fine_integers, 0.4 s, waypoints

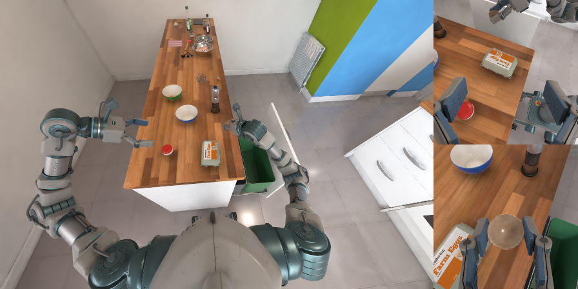R 561 -111 892, 71 34 -62, 43 -90 1, 45. L 412 205 1050, 23 -79 -56, -95 -32 6, 96. Base. Camera 74 -3 1465, 54 -5 -84, -9 -100 0
56054,-11124,89224,-26017,-5982,-12657,4459,41233,20503,104957,19358,-13392,9660,9600,0,0,0

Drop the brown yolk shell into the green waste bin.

56056,-11195,89222,-26011,-5979,-12657,4399,41241,20420,104968,19356,-13383,9660,9600,-1,-2349,1
